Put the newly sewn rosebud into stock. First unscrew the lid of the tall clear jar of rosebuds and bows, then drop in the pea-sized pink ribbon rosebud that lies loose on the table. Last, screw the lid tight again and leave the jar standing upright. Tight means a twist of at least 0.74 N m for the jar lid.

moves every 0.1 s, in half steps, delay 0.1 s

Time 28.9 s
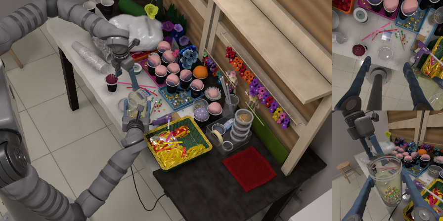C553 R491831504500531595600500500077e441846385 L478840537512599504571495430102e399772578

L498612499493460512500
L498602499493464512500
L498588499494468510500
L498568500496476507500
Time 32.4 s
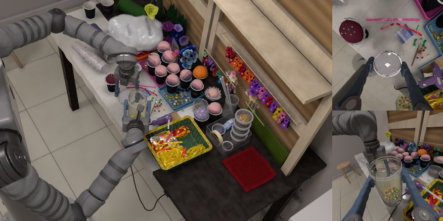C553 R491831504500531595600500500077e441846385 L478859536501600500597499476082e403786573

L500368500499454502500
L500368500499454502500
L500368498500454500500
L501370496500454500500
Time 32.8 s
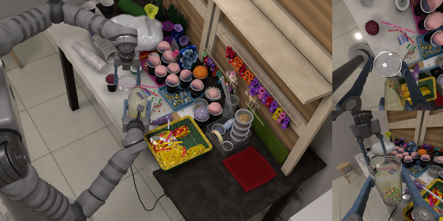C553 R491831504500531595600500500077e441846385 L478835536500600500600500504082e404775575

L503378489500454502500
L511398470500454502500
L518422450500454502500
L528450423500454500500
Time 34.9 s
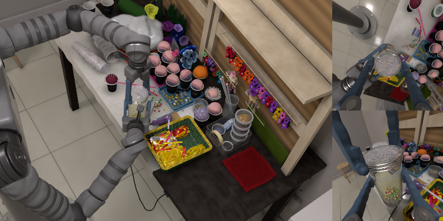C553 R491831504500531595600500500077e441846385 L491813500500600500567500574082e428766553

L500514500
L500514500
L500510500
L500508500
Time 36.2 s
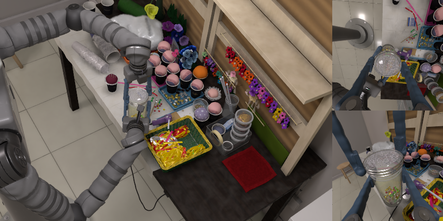C553 R491832504500531595600500500077e441846385 L491816500500600500592500539082e428765553

L500504500500630502500
L498504500500632502500
L498504500500634500500
L498504500500634500500e498476500
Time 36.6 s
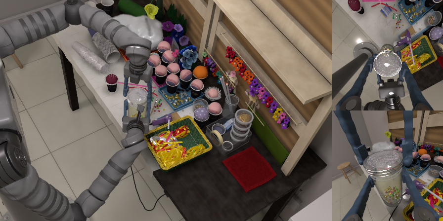C553 R491831504500531595600501500077e441846385 L491816500500600500592500462082e427759554

L498504500500634500500e500478498
L500504498502634501500e500476498
L498504499502634501500
L498504500502634501500
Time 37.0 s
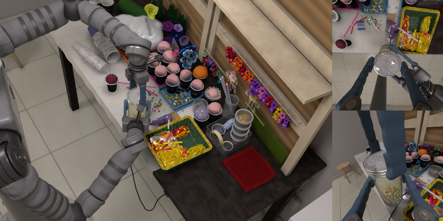C553 R491831504500531595600500500077e441846385 L491816500501600500534500406082e427755554

L498506500500634502500
L498504500500634500500
L498504500500634500500
L498504500500634500500
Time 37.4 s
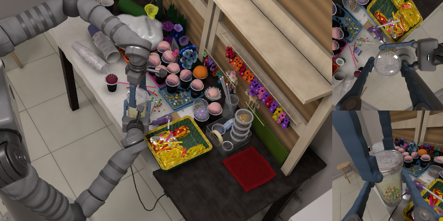C553 R491831504500531595600500500077e441846385 L491816500501600500454500411082e427750553

L498504500500634502500
L498504500502634501500
L498504500502632500500
L498504500500630500500e500490498
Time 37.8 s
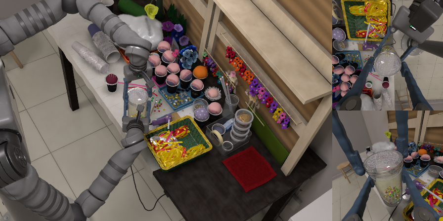C553 R491831504500531595600500500077e441846385 L491817500500600500404500473082e426745553

L498504500500620500500
L500504500500606502500
L500504500500586500500
L500504500500566500500
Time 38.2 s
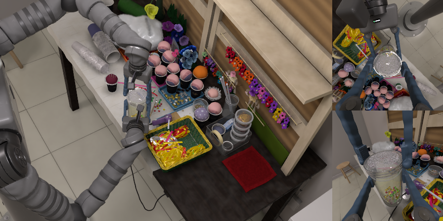C553 R491831504500531595600500500077e441846385 L491817500500600500410500543082e426743552

L498504500500548500500
L498504500500536500500
L498504500500528500500
L500504500500522500500
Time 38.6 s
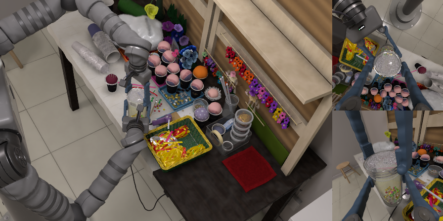C553 R491831504500531595600500500077e441846385 L491817500500600500426501567082e426742552

L500502500500518500500
L500502500500516502500
hold
hold
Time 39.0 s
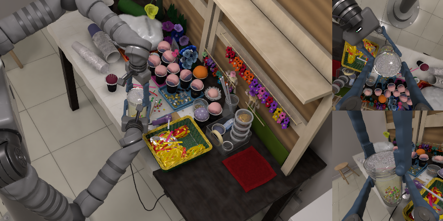C553 R491831504503531595600500497077e440847385 L491817500500600500431500572082e426741552

L498504500
hold
hold
L498504500500510500518
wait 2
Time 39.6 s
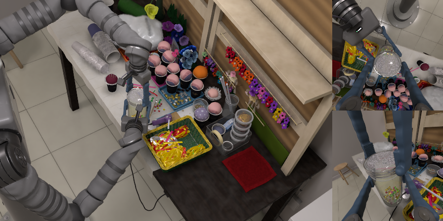C553 R491831504503531595600500496077e439847385 L491817500500600500431500573082e426741552

hold
hold
hold
L500486500
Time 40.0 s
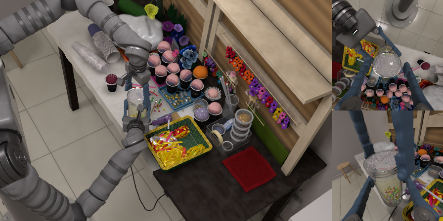C553 R491831504500531595600500500077e441846385 L490817500500600500434500575100e426742552

L500466500
L494440508498496499500
L481420521495490497500
L463416542489482497500
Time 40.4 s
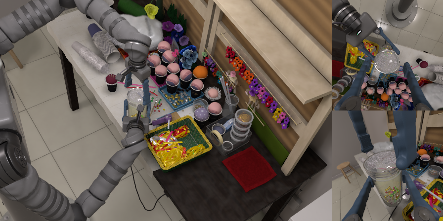C553 R491831504500531595600500500077e441846385 L490810500501600499433501574100e425739552

L446422563484474494500
R504490499 L435432577480468493500
R512470497 L430436582480464493500
R527442493 L430438582480464493500
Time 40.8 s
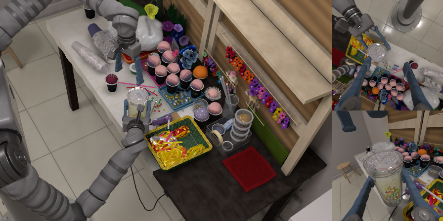C553 R491830504500531595600500500077e441846385 L480797512506599490422511562100e411734565

R545420490 L430438582480466493500
R562410486e571458513 L430438582480466493500
R580412482 L432438581480466493500
R595426478 L437442576480468495500
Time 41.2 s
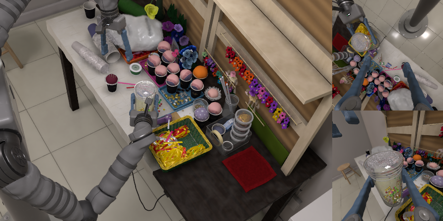C553 R500817502500531595600500500077e451841386 L468785527515597479412522541100e389736579

R609444474 L443448568482472494500
R617466472 L454456555486476495500
R621482471502502500500e556448508 L465468540489482497500
R623498471e550450510 L478480526
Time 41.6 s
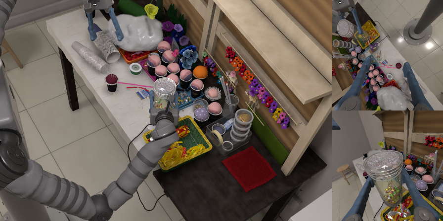C553 R519807497499531595600500501077e464830387 L458776538523593472407529523100e370739585

R623510471e547448513
R611532474e538454513 L497498505500498500500
R591564477e524470514
R562594484e503494514
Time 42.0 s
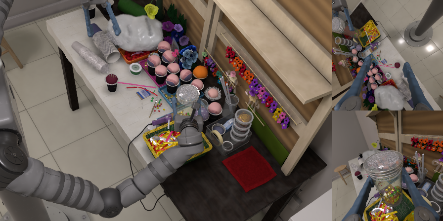C553 R540810492499530595600500501077e473821389 L456774541524593471407530519100e366740586

R533616492e489514513 L500500500
R512624497e480524511
R502624500e478526512
R500612500e481520515
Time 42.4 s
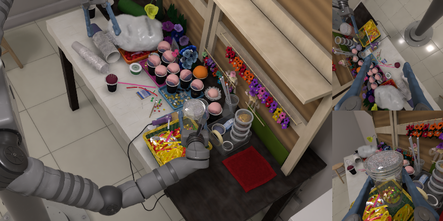C553 R546830490500530595600500500077e472821391 L456774541524593471407531519100e366740586

R498598500
R500574500
R500554500
R500540500
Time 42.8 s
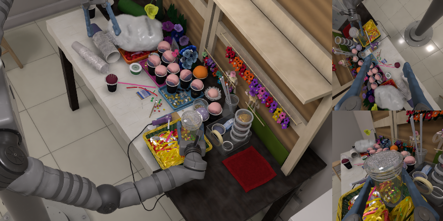C553 R546847490500530595600500500077e470824394 L456774541524593471407530519100e366740586

R500532500
R500522500
R500512500
hold
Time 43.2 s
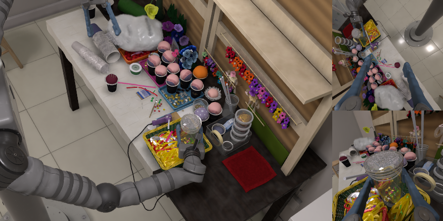C553 R546852490500530595600500500077e469824395 L456774541524593471407530519100e366740586

hold
R500500500
hold
hold
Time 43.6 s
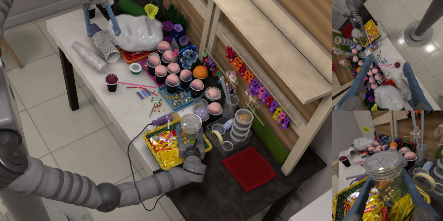C553 R546852491500531595600500500077e470824395 L456774541524593471407530519100e366740586

hold
R500500500500500500535
hold
hold
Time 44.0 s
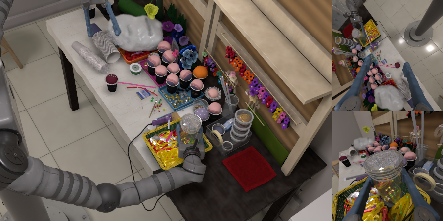C553 R546852491500531595600500500077e470824395 L456774541524593471407530519100e366740586

hold
hold
hold
R500500498
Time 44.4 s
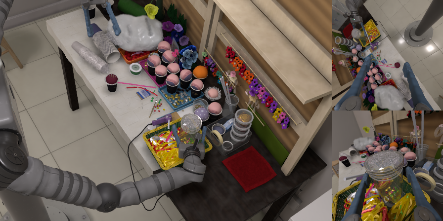C553 R546852491500531595600500500112e470824395 L456774541524593471407530519100e366740586

R501496481
R501490456
R501478425
R500466403
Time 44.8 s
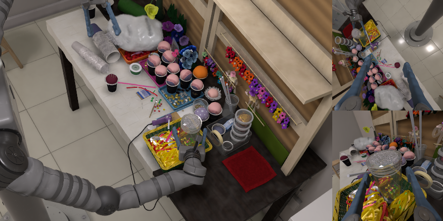C553 R546851486500531595600500500112e469825393 L456774541524593471407531519100e366740586

R501448392
R501434392e495498417
R499424409e499490430
R499422426500498500500e502486444
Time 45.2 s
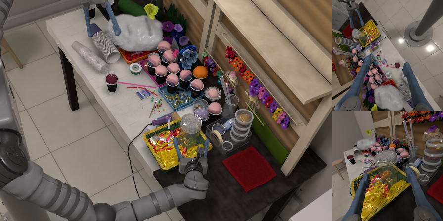C553 R546841467501531595600500499112e468826378 L456774541524593471407531519100e366740586

R499434447
R499450463
R499470480
hold
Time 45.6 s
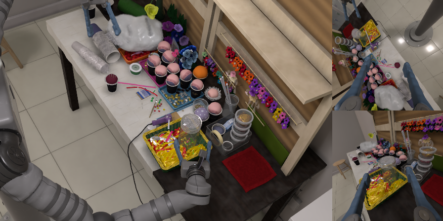C553 R546830458500531595600500500112e468824369 L456774541524593471407531519100e366740586

R501496498
hold
hold
hold
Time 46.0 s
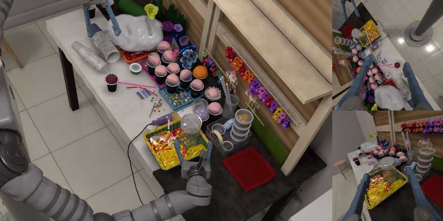C553 R546829457500531595600500500112e468823368 L456774541524593471407530519100e366740586

hold
hold
hold
hold
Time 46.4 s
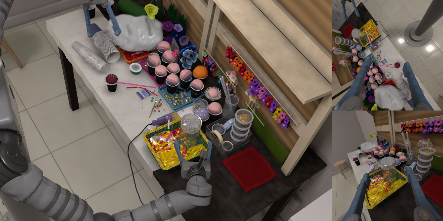C553 R546829457500531595600500500112e468823368 L456774541524593471407530519100e366740586

hold
hold
hold
hold
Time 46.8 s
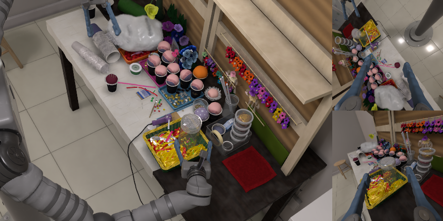C553 R546829457500531595600500500112e468823368 L456774541524593471407530519100e366740586

done
